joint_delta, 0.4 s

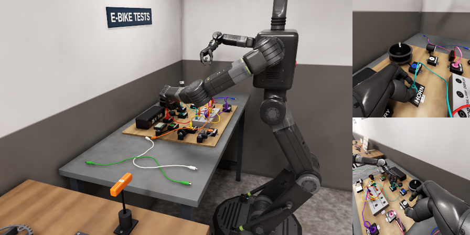R joints 63 76 -55 78 127 -78 -20, 430 -399 1114, -29 50 -82, 86 50 0, 11, tips 15 29 125, 15 65 126, 6 44 74, -10 41 66, -21 39 60. L joints 56 11 -72 54 102 -47 -13, 505 -79 879, -41 -43 -81, -71 70 -1, 0, tips 13 -36 124, 16 -56 126, 7 -45 63, -10 -43 56, -22 -42 51. Torso joints 387. Base. Camera -59 1388 1421, 35 -87 -35, -93 -37 -2

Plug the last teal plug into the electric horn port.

R500502500503501501501501t500500500i500501500m500500499r500500500l501499499 L503506496515492500516500t505476490i504526488m500500500r500500500l500500500 B500500500
